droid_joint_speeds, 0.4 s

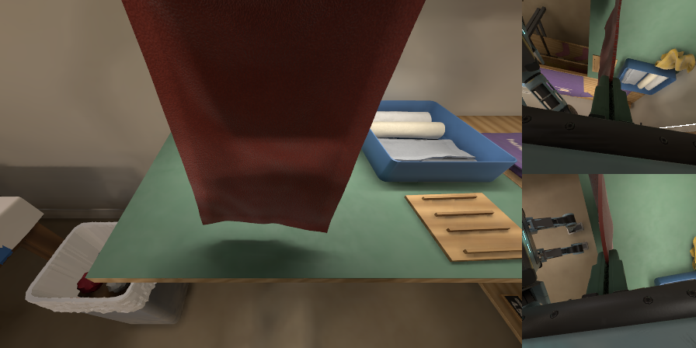R joints 158 28 -69 75 126 -113 -21, 452 -126 441, 0 34 -94, 100 -1 0, 3. L joints 159 35 -76 80 136 -96 155, 456 115 444, 0 -57 -82, 100 0 0, 3. Torso joints 310. Base. Head 0 45. Camera 225 0 412, 71 0 -71, 0 -100 0

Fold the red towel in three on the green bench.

[0.00, 0.00, 0.00, 0.00, 0.00, 0.00, 0.00, 0.99, 0.00, 0.00, 0.00, 0.00, 0.00, 0.00, 0.00, 0.96, 0.000, 0.000, 0.000, 0.000, 0.00, 0.00]
